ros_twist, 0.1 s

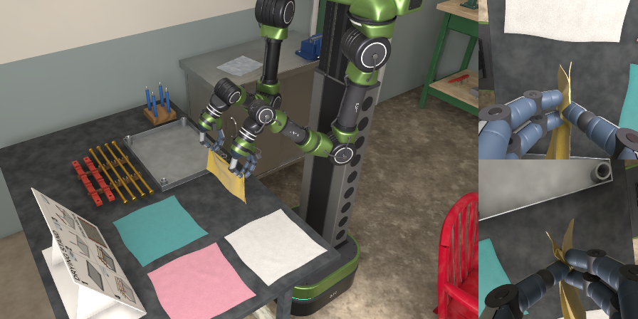R 455 -109 979, 0 0 -100, -98 20 0, 0, tips 0 2 142, 12 15 143, -12 12 145. L 449 88 980, 0 0 -100, 100 -3 0, 0, tips 0 12 142, 12 -4 143, -12 1 145. Base. Camera 1122 1022 1918, -46 -65 -61, -82 58 0

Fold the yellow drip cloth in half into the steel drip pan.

right_twist: {linear: {x: 0.000, y: 0.000, z: 0.000}, angular: {x: 0.00, y: 0.00, z: 0.00}}
right_gripper: {position: 0.000}
right_thumb: {thumb_x: 0.000, thumb_y: 0.000, thumb_z: 0.000}
right_index: {index_x: 0.000, index_y: 0.000, index_z: 0.000}
right_middle: {middle_x: 0.000, middle_y: 0.000, middle_z: 0.000}
left_twist: {linear: {x: 0.000, y: 0.000, z: 0.000}, angular: {x: 0.00, y: 0.00, z: 0.00}}
left_gripper: {position: 0.000}
left_thumb: {thumb_x: 0.000, thumb_y: 0.000, thumb_z: 0.000}
left_index: {index_x: 0.000, index_y: 0.000, index_z: 0.000}
left_middle: {middle_x: 0.000, middle_y: 0.000, middle_z: 0.000}
cmd_vel: {linear: {x: 0.000, y: 0.000}, angular: {z: 0.00}}
